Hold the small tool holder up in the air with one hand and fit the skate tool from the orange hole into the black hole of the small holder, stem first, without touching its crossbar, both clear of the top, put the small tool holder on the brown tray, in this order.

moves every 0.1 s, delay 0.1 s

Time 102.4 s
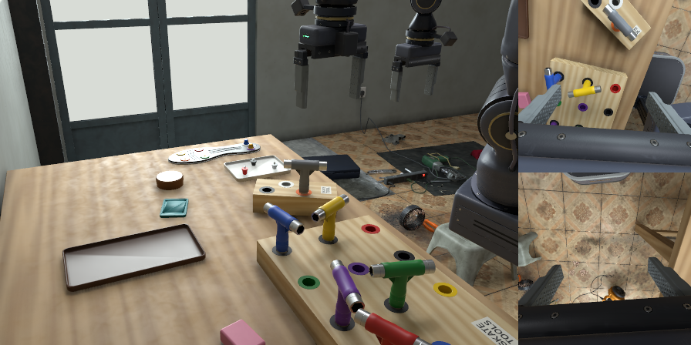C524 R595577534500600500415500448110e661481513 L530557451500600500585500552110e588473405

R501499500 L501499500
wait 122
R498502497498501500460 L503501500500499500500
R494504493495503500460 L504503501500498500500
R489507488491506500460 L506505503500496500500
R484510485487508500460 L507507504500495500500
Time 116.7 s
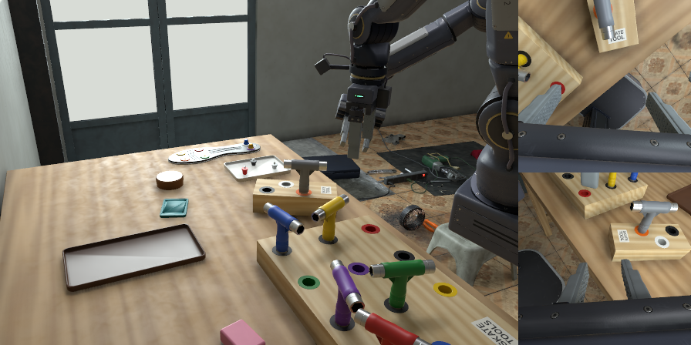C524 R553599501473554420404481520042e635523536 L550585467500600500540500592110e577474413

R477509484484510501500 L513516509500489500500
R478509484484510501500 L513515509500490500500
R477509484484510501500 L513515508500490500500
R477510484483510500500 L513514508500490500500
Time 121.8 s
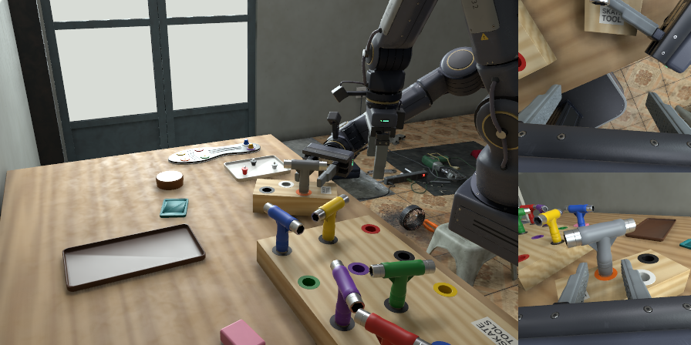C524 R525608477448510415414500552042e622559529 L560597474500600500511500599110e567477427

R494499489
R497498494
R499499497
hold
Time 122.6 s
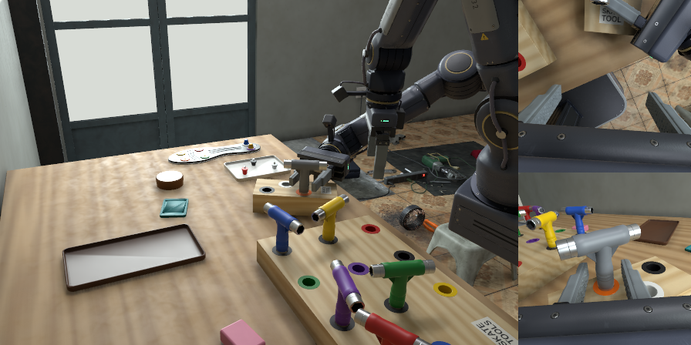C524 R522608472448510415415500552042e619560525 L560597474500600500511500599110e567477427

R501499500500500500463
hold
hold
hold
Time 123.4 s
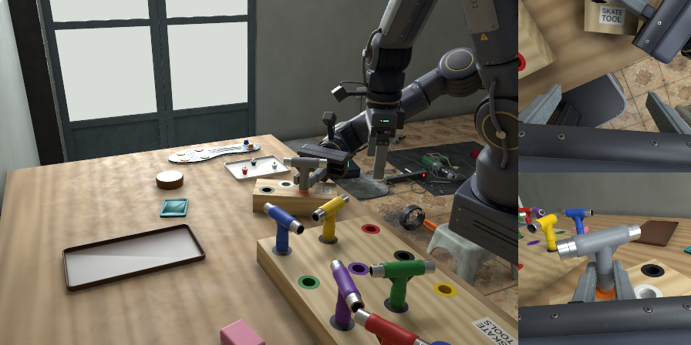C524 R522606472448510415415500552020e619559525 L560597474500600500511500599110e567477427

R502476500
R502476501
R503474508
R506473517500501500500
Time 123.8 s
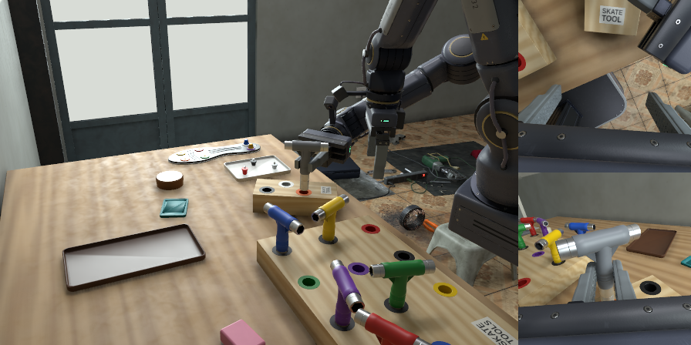C524 R523596473448510415415500552020e621552527 L560597474500600500511500599110e567477427

R510472530500502500500
R512470539500503500500 L500499500
R513469543500503500500 L496501500
R513470542500503501500 L489503501
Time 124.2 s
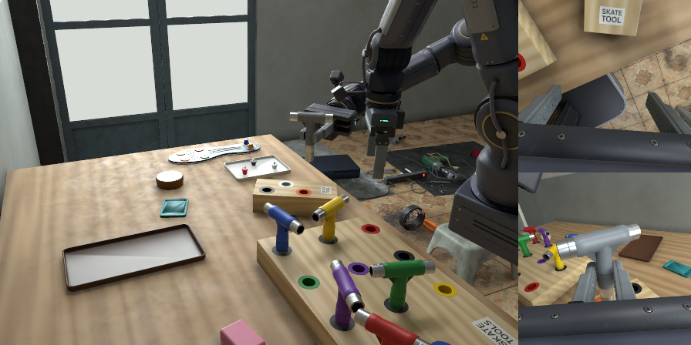C524 R526584486445511417417500555020e627542534 L560597474500600500512500599110e567477427

R513469544500503501500 L479507502
R513471543500503500500 L470510504
R510477533 L464512505
R508482523499501500500 L461512505
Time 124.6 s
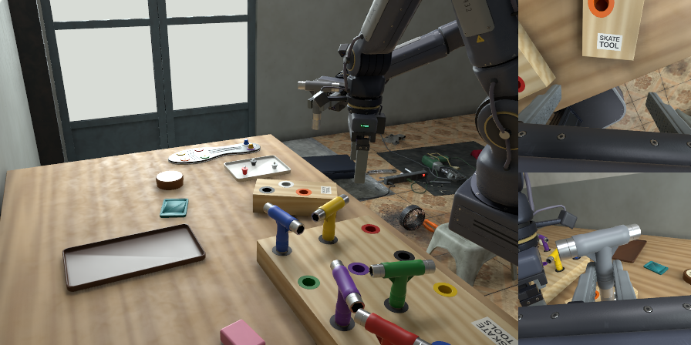C524 R531572505441511420419500559020e636534541 L549601475500600500511500599110e563479430

R504490511 L462512504
L466511504
L475508503
L485504502
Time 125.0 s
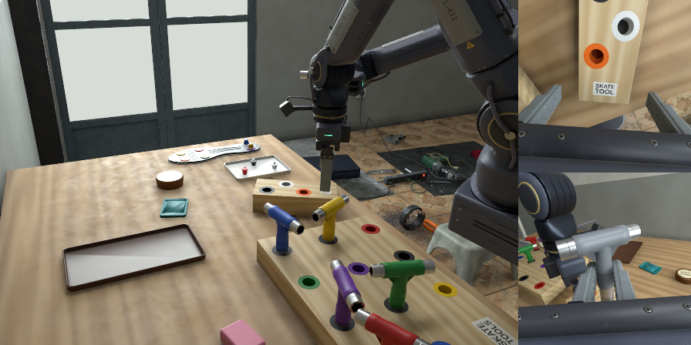C524 R532569509441510420420500559020e638531542 L533607477500600500511500599110e555484434

L494501501
hold
hold
hold
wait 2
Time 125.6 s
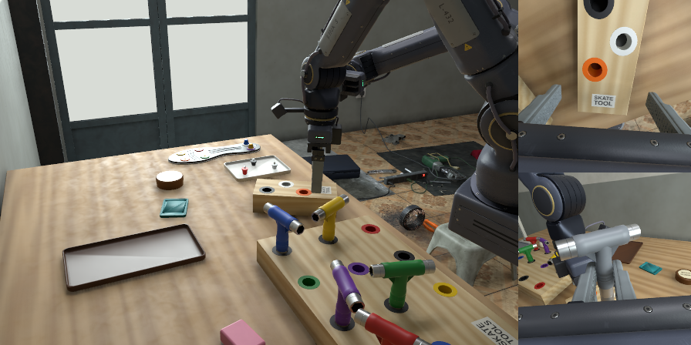C524 R532569509441510420419500559020e638532542 L530607478500600500511500599110e552486436

R502499500
hold
hold
hold
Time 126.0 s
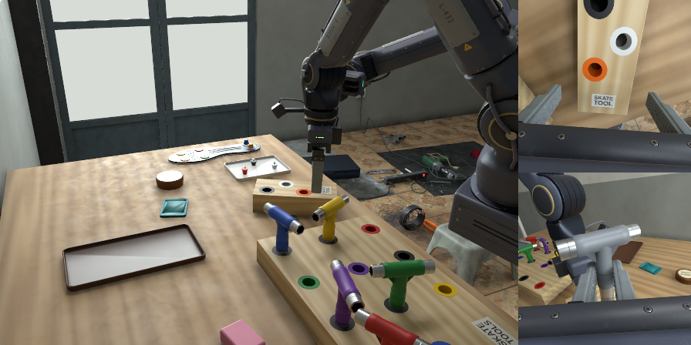C524 R532569509441510420419500559020e638532542 L530607478500600500511500599110e553486436

hold
hold
hold
hold
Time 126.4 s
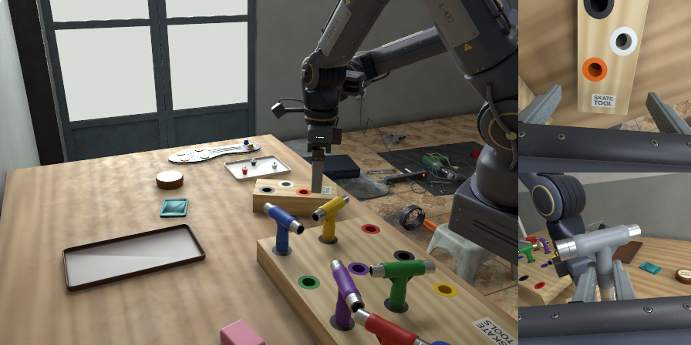C524 R532569509441510420419500559020e638532542 L530607478500600500511500599110e553486436

hold
hold
hold
hold
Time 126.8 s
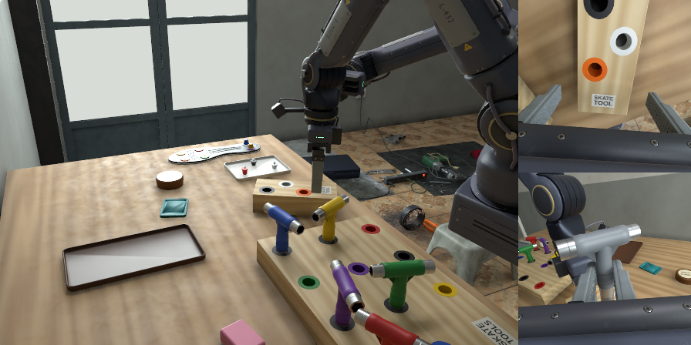C524 R532569509441510420419500559020e638532542 L530607478500600500511500599110e553486436

hold
hold
hold
hold
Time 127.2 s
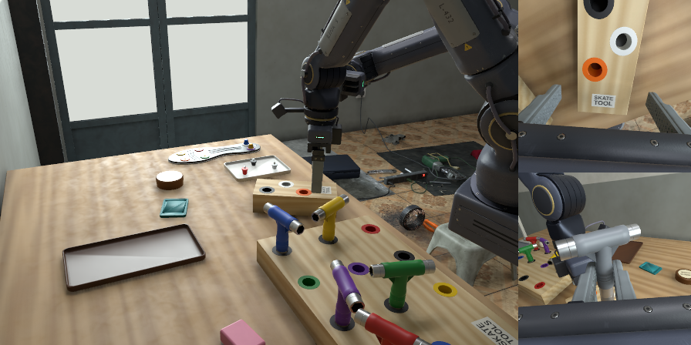C524 R532569509441510420419500559020e638532542 L530607478500600500511500599110e553486436

hold
hold
hold
hold
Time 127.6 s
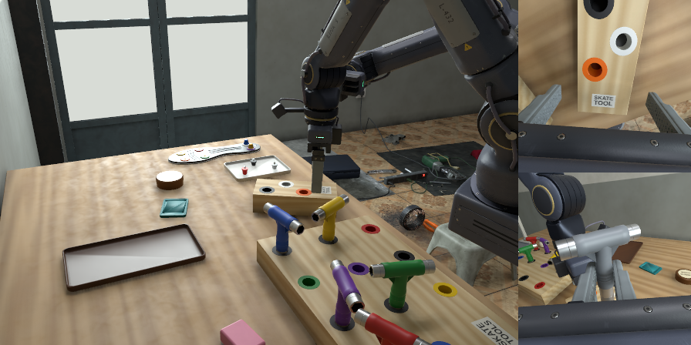C524 R532569509441510420419500559020e638532542 L530607478500600500511500599110e553486436

hold
hold
hold
hold
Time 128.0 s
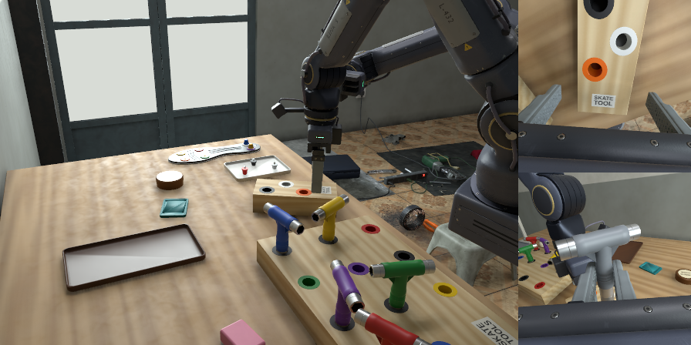C524 R532569509441510420419500559020e638532542 L530607478500600500511500599110e553486436

hold
hold
hold
hold
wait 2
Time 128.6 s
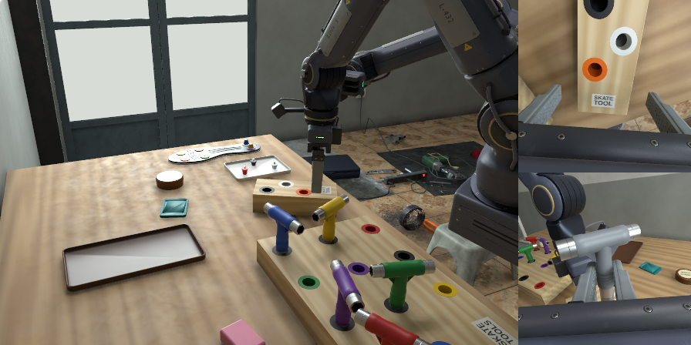C524 R532569509441510420419500559020e638532542 L530607478500600500511500599110e553486436

hold
hold
hold
hold
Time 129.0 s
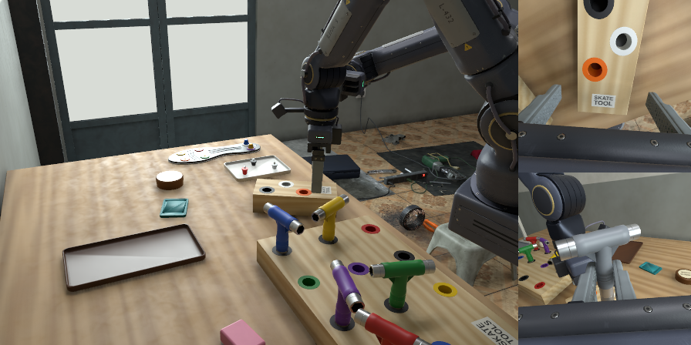C524 R532569509441510420419500559020e638532542 L530607478500600500511500599110e553486436

hold
hold
hold
hold
hold
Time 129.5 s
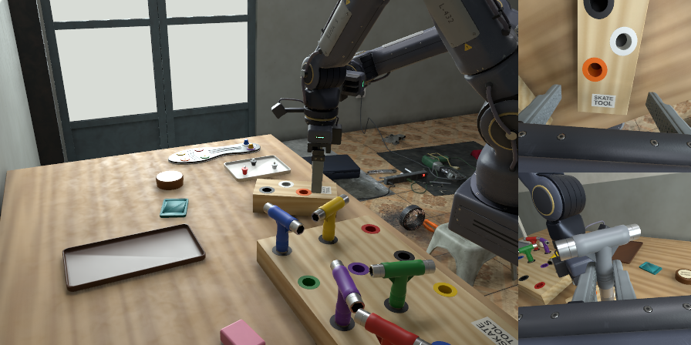C524 R532569509441510420419500559020e638532542 L530607478500600500511500599110e553486436

hold
hold
hold
L501504500
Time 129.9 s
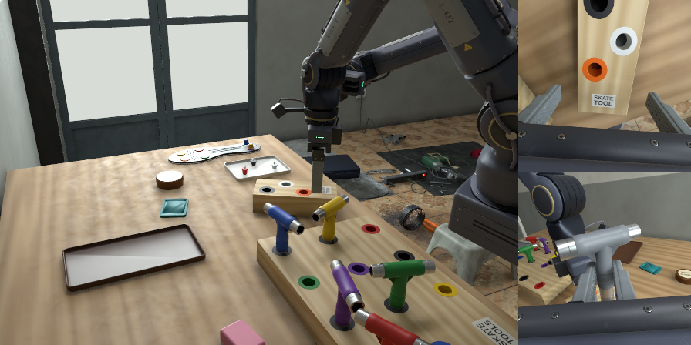C524 R532569509441510420419500559020e638532542 L530607478500600500511500599110e553486436

L501510500
L501518500
L501523499
L501523499
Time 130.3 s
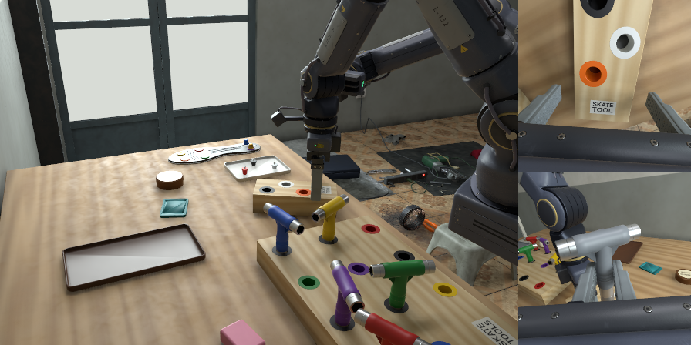C524 R532569509441510420420500559020e638532542 L530613478500600500511500599110e550488438

L501518500e488513508
L501512500e491509505
L501506499
L502502500
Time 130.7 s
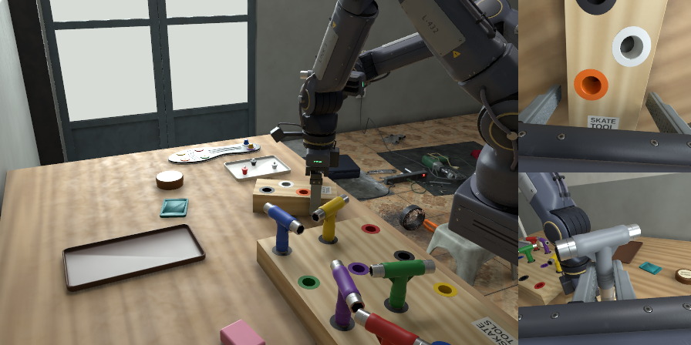C524 R532569509441510420419500559020e638532542 L530621478500600500511500599110e546493442

hold
hold
L501499499500500500460
L501499499500500500460
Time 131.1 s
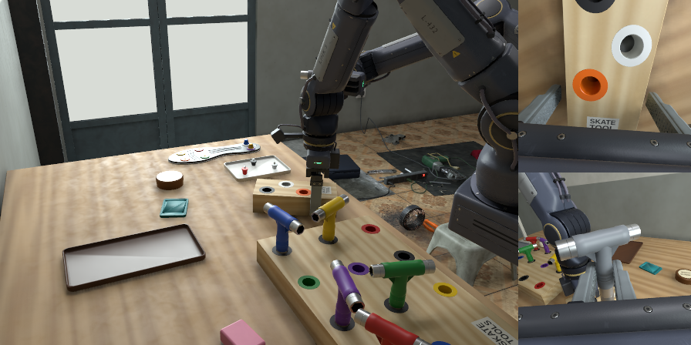C524 R532569509441510420419500559020e638531542 L530621478500600500511500599110e545494443

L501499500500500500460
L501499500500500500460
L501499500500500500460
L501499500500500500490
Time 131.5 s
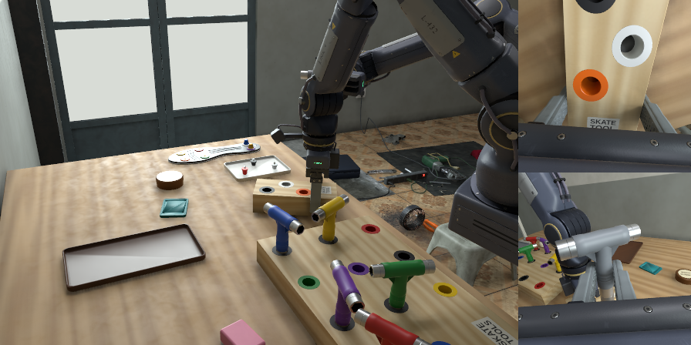C524 R532569509441510420419500559020e638532542 L530621478500600500511500599080e545494443

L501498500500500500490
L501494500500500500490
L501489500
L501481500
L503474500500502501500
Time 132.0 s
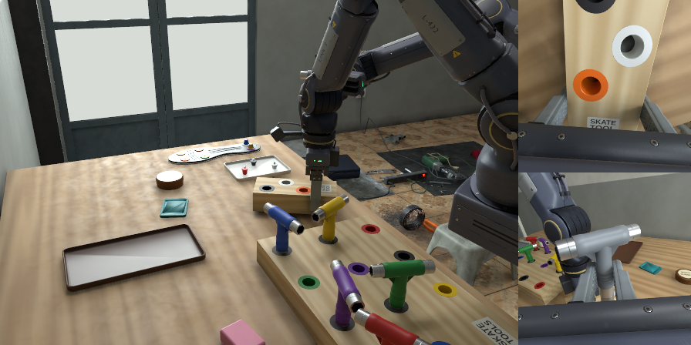C524 R532569509441510420419500559020e638532542 L530619478500600500511500599080e546493441

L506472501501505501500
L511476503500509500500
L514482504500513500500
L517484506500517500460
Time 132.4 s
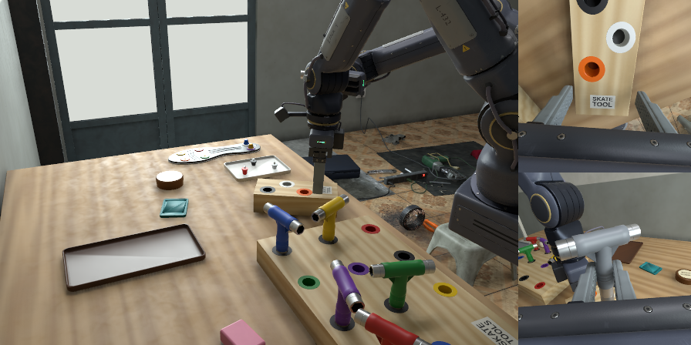C524 R532569509441510420419500559020e638531542 L532609478500600500519500598077e552487436

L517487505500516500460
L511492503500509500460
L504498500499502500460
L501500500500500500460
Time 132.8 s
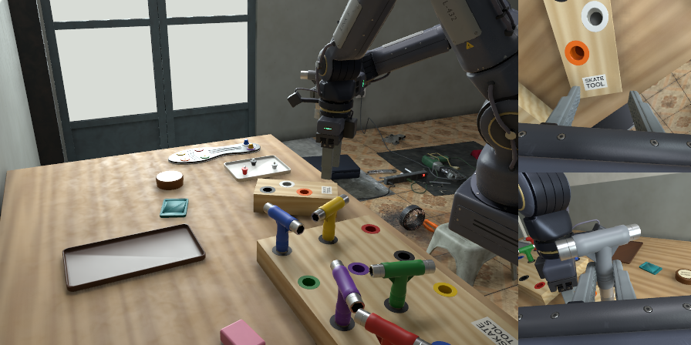C524 R532569509441510420419500559020e638532542 L538604480499600500538500593054e555484434

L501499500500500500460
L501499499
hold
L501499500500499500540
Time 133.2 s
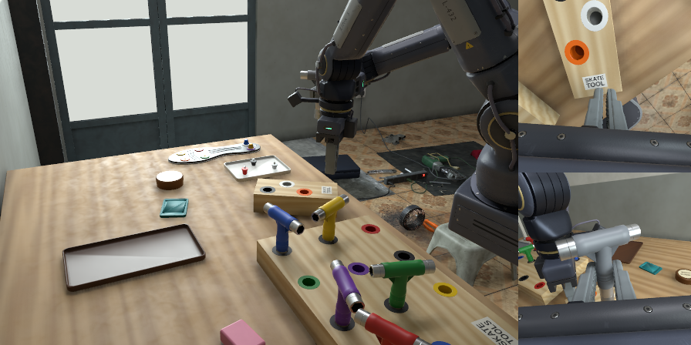C524 R532569509441510420419500559020e638532542 L538604480500600500538500593000e555484434

L498500499500496500540
L493502497500493500540
L488505495500488500540
L485507494500484500540
